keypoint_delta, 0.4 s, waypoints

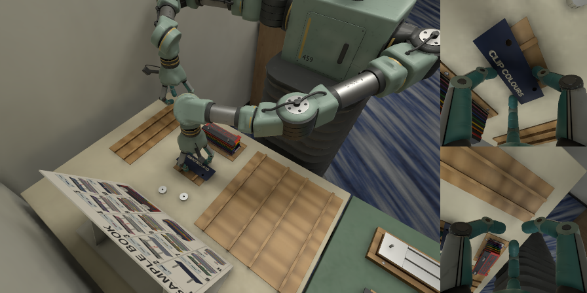R -158 606 724, 0 100 0, 61 0 79, 30, tips 0 -23 133, 20 11 133, -20 12 132. L -82 693 509, 0 100 1, -62 0 -78, 64, tips 0 43 147, 33 -20 147, -33 -20 147. Base. Camera 708, 1 77 64, 100 -1 0

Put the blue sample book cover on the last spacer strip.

R500500500503501504498501497t500500500i500500500m500499500 L500500500513500516487500484t500495498i492506497m509507497 B500500500
